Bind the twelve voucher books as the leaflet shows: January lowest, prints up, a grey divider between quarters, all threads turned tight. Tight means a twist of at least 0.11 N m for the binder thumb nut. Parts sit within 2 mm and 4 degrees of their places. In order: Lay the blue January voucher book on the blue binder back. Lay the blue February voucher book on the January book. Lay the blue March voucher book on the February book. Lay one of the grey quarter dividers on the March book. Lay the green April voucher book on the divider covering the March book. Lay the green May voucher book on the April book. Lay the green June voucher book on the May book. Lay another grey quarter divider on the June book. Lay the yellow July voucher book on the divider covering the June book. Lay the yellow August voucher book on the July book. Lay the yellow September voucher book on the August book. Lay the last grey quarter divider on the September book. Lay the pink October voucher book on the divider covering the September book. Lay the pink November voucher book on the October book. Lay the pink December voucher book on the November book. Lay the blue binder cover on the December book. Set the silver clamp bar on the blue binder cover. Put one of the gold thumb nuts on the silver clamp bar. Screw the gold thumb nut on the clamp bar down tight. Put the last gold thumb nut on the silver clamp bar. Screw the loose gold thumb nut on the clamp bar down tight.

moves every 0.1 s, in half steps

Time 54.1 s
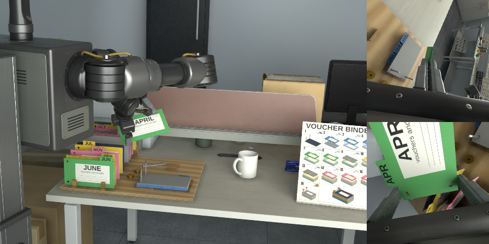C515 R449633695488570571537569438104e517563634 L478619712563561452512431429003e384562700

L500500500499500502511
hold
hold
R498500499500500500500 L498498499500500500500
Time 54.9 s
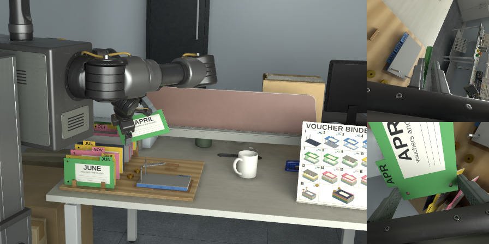C515 R448633695487570570536569438104e517563634 L477619713563561452513431429014e384562700

R504502500497502501500 L462472530503502499500
R508506497491506501500 L441464549509504499500
R517512496482512501500 L428476559517506501500
R525518493473518502500 L426494564527510503500
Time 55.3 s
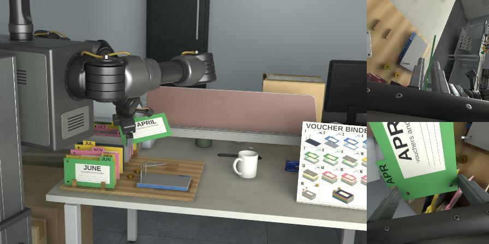C515 R451635694490575565532564430104e516561635 L465613723561565455511437423014e376556704

R530522491469522502500 L428514563533514503500
R533522488466524503500 L432520565535516504500
R533522488466524503500 L432522565535516504500
R533522488464522502500 L430520564535514504500
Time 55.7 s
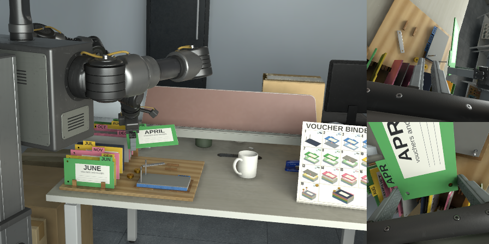C515 R457639692497587549519549415104e513557638 L452617734556575465504455411014e369551707

R531522487464522502500 L429518566536514502500
R531520487466522503500e484490513 L429518566536514502500
R529520488466522503500 L431518567536516502500
R531520487466522503500 L432520565535514504500
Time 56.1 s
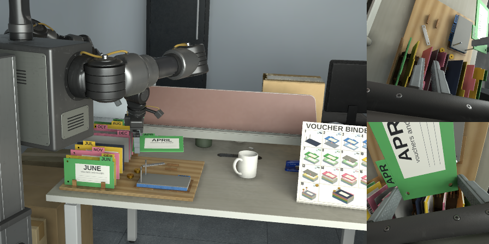C515 R464644689500597523502523403104e510556640 L436621749552583481493482402014e361547709

R530522486466522503500 L438530561533514503500
R530524486467522501500 L446550551530512502500
R524534490473518502500e473500519 L461562536521508502500e482514506
R516552494482514501500e473510517 L479560519e495540507
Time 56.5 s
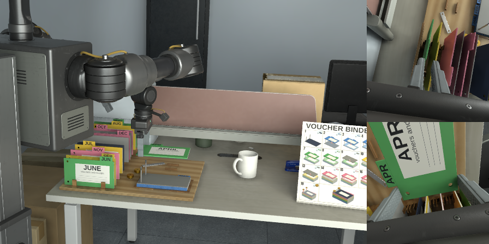C515 R469650687500600502488502401104e506557643 L426631759549587493486500401014e356548710

R510558498491506501500 L494540504e503542503
R506556496 L501522498500500500500
R503538499500500500500
R499518497
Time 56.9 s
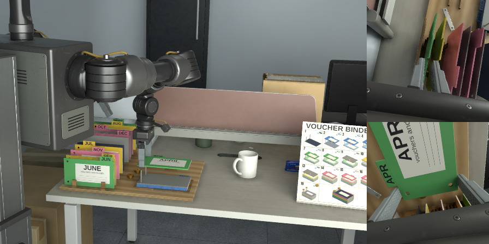C515 R470660687500600499486499401104e503563645 L427635759549587493486500401014e356554711

L499498497
hold
hold
R502504501 L500514500
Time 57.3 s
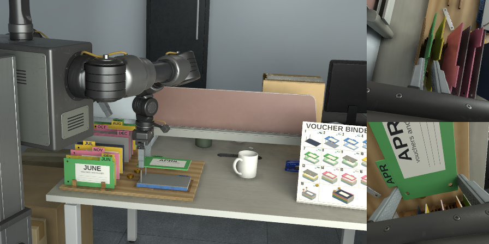C515 R470660687500600500486500401104e503563644 L426635759549587493486500401014e356554711

R502510501 L500528500
R500514500 L498540499
R500514500 L500542500
R500514500 L500540500
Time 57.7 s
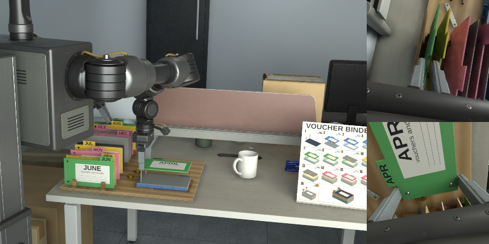C515 R470663687500600500486500401104e503565645 L426642759549587493486500401014e357559711

R500514500 L501532498500500500486
R501512498 L500518500
R501510498
hold
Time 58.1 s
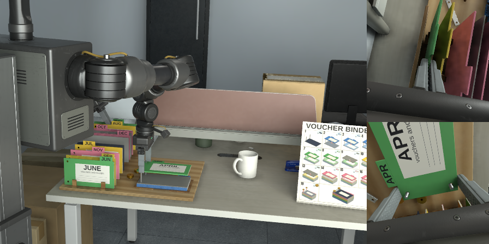C515 R470666687500600500486500401104e502567645 L426646759549587493486500401003e359562710

hold
hold
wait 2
R500524500 L500482500
R500548500 L500464500
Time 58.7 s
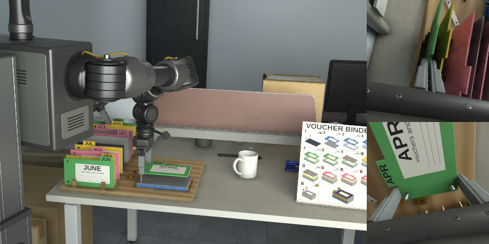C515 R470669687500600499486499401104e502568645 L426644759549587493486500401003e358562710

R498558499 L503446499
R500544500501500498510 L503442497
R500526500 L510438498
R501504498 L514440497
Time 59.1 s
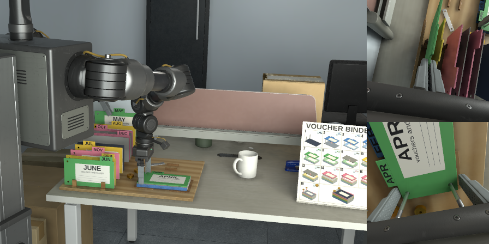C515 R470677687500600499486500401110e500575645 L427633759549587493486500401003e357553711

R500480500 L519444495
R500458500 L523444497
R500428500 L524444495
R498406499e516432498 L524442495
